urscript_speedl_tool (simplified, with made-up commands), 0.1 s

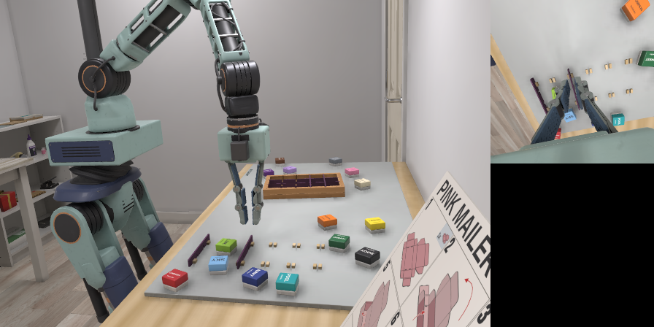R -15 318 833, 0 100 1, 97 0 -23, 14. Base. Camera 401, -2 24 97, 100 8 0

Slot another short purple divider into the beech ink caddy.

speedl(in_tool([-0.101, -0.014, 0.085, -0.09, -0.03, 0.03]), a=5)
rq_move(229)
set_base([0.000, 0.000, 0.00])
